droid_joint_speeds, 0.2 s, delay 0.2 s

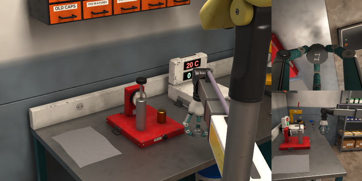R joints 34 103 174 0 -90 -168, 647 -396 115, 0 0 -100, -70 71 0, 49, tips 0 -31 146, 29 16 146, -29 17 146. Torso joints 741. Camera -492 717 978, 75 -52 -40, -57 -82 1

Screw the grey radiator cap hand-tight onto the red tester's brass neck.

[0.00, 0.000, 0.000, 0.00, 0.00, 0.00, 0.76, 0.000, 0.000, 0.000, 0.000, 0.000, 0.000, 0.000, 0.000, 0.000, -0.010]
